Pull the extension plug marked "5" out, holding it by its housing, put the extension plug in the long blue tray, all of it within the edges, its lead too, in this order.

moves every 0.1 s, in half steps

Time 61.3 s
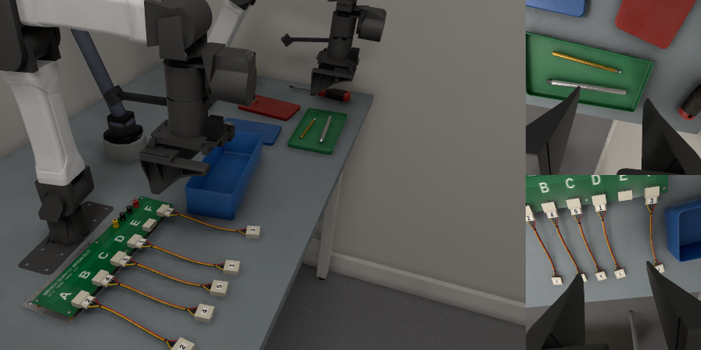C533 R462603403498600501529500596075 L536617532498600500529500596075

R500500500500500500496
R494508497500500503500
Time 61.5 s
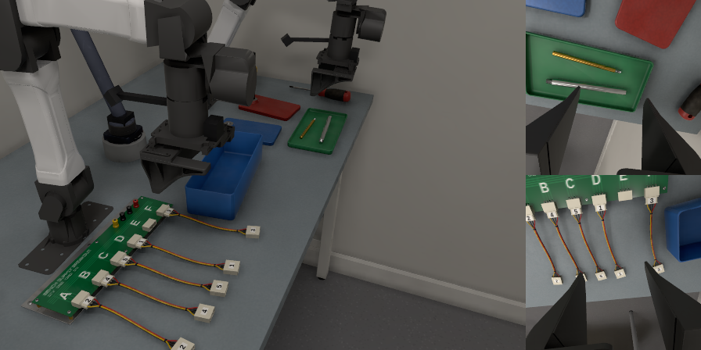C533 R462603403498600501529500596071 L536617532498600500529500596075

R488522492502502509492
R479538486506502519500
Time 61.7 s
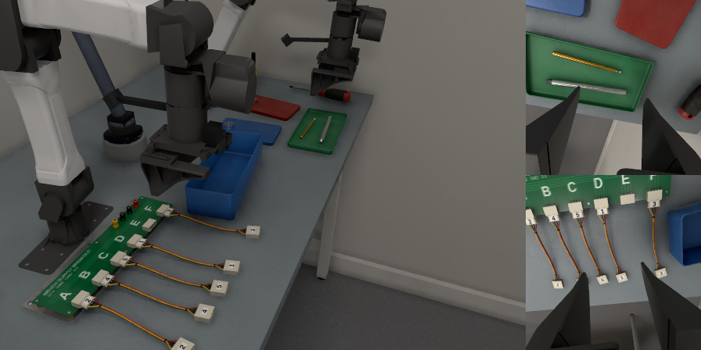C533 R461605402494600502530500595063 L536617532498600500529500596075

R473550479510504529492
R467560476512504535500
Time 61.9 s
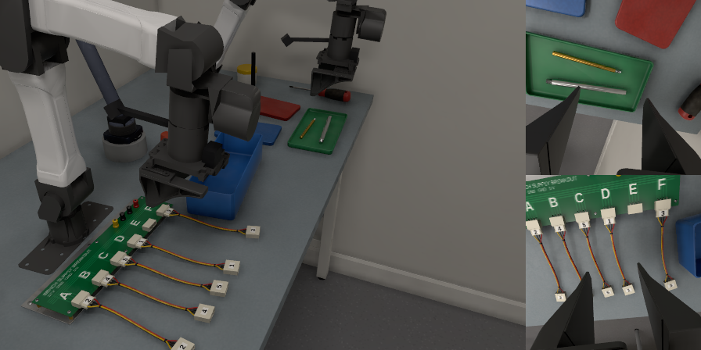C533 R459609400487599504531500595055 L536617532498600500529500596075

R466566474512504537492
R466566474512502537500
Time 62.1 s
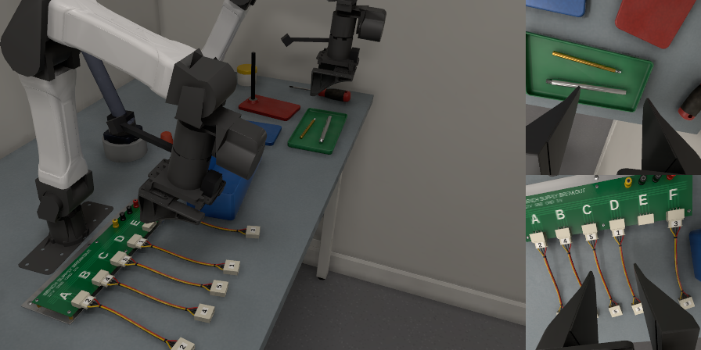C533 R455617397471595510532500595047 L536617532498600500529500596075

R466564474514502536494
R467560476514504533500
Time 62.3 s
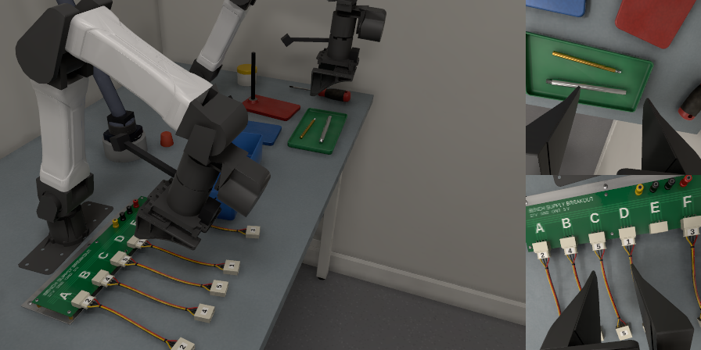C533 R452623394460591514533500594041 L536617532498600500529500596075

R469552477511504530500
R474540483509502524500
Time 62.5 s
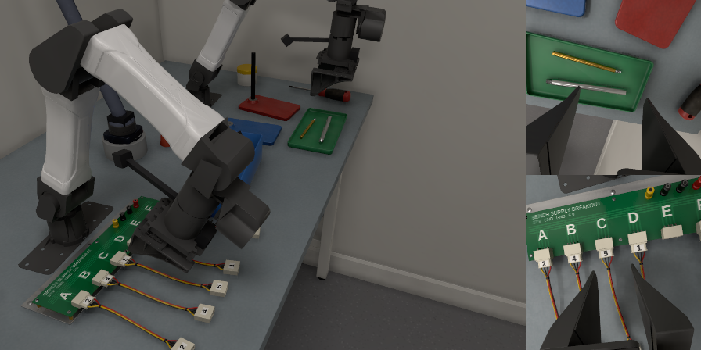C533 R449628392452586518535500594041 L536617532498600500529500596075

R479528489506500519500
R488518492
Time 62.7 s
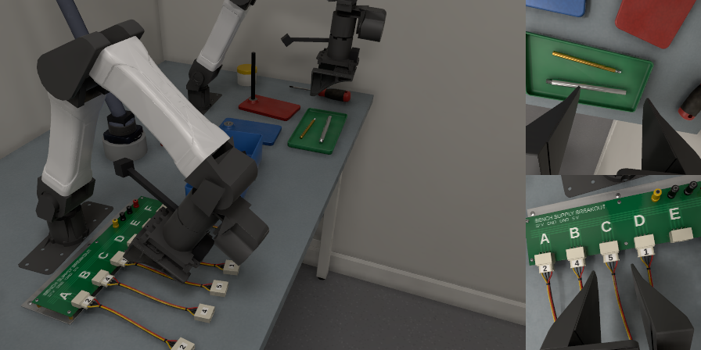C533 R447630391447583520535500594041 L536617532498600500529500596075

R493510495503500506497
R499504499500500503497
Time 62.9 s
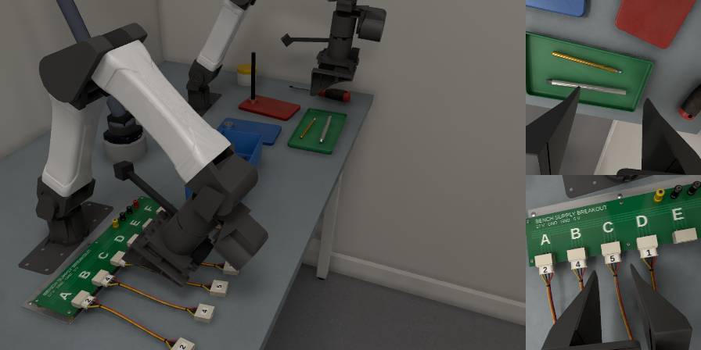C533 R447631391447582520535500594038 L536617532498600500529500596075

hold
hold
R499502499
hold
R500502500500500500500
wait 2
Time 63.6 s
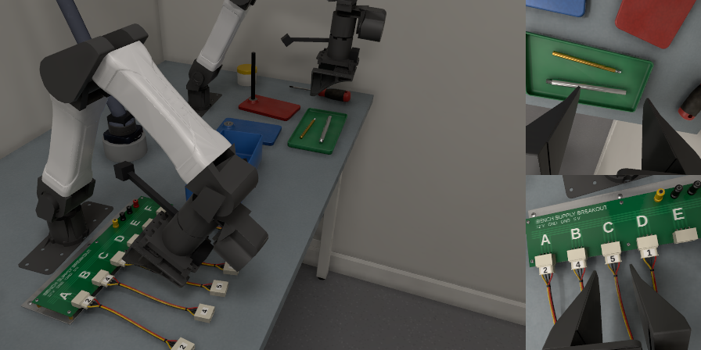C533 R447631391447582520535500594038 L536617532498600500529500596075

R496506501
R491516502500502503500
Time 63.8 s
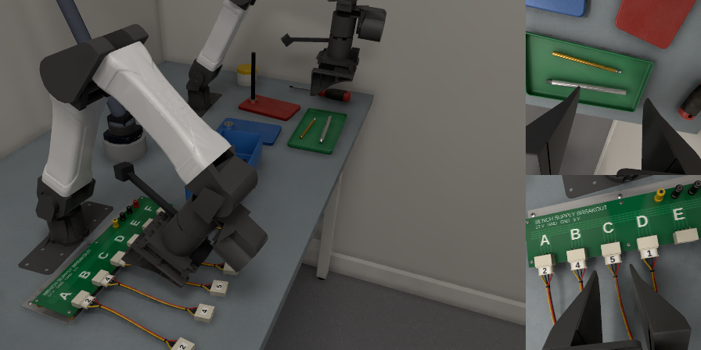C533 R446632391446582520535500594038 L536617532498600500529500596075

R487524504
R486528505500502503500
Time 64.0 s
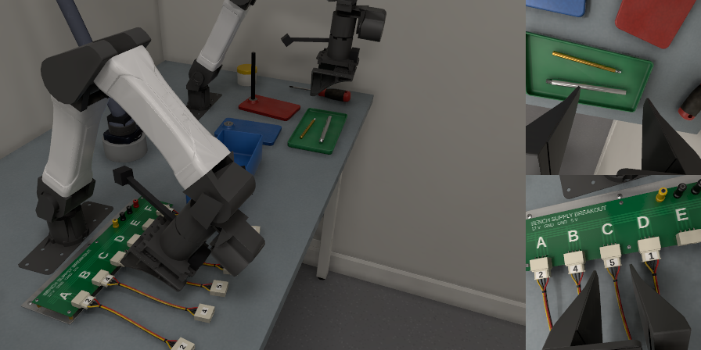C533 R445634392446582520536500593038 L536617532498600500529500596075

R486526505
R487524504
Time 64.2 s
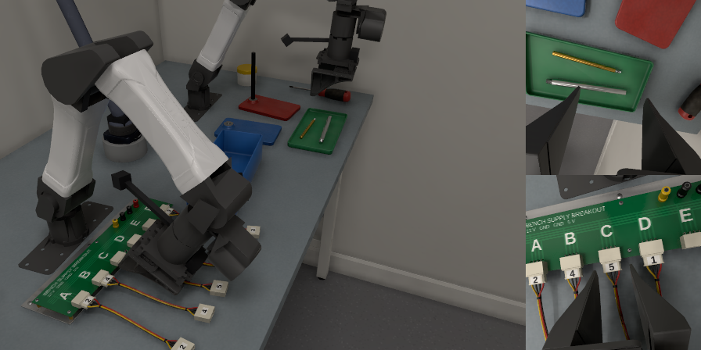C533 R444636392446581520536501593038 L536617532498600500529500596075

R490518501
R494510500500500503500
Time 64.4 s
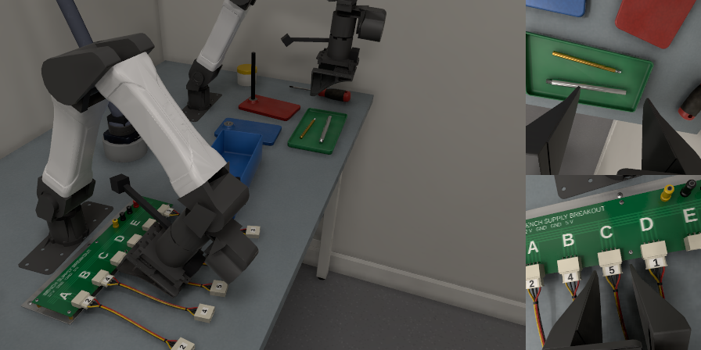C533 R443638392445581520536501593038 L536617532498600500529500596075

hold
hold
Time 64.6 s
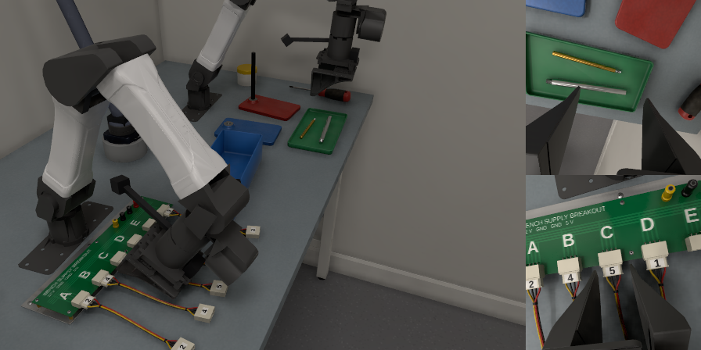C533 R443638392445581520536501593038 L536617532498600500529500596075

R499500499500502500462
hold
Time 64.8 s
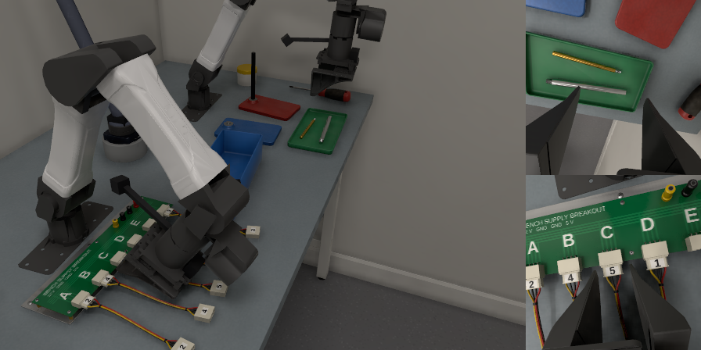C533 R443638392445581521536501593038 L536617532498600500529500596075

hold
hold
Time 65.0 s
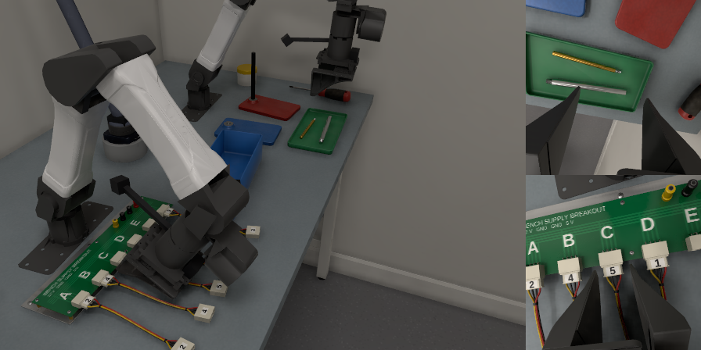C533 R443638392445581521536501593037 L536617532498600500529500596075

hold
hold
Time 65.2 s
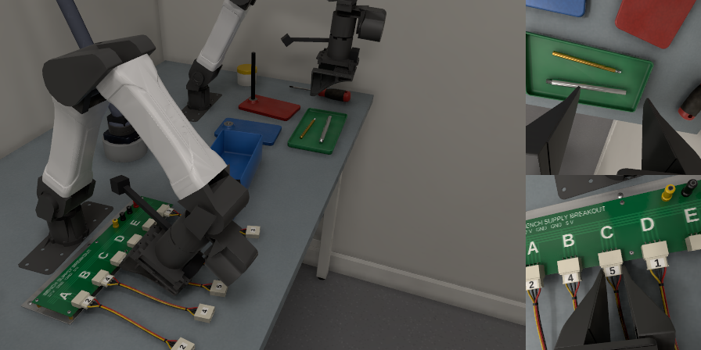C533 R443638392445581521536501593022 L536617532498600500529500596075

hold
R515504492497500494500
R539510481491498484500
R558512472487498477500
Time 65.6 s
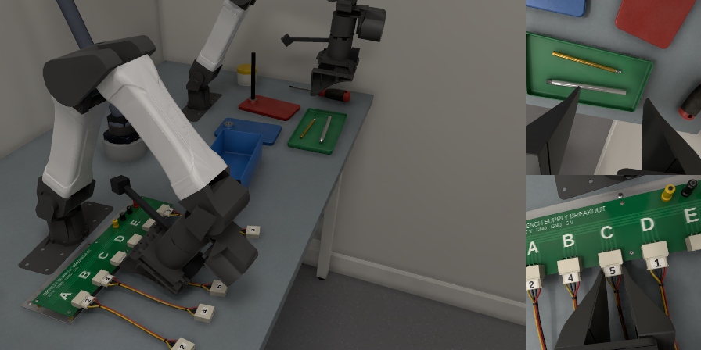C533 R443638392445581521536501593022 L536617532498600500529500596075

R574512465484498471500
R587512459481498464500
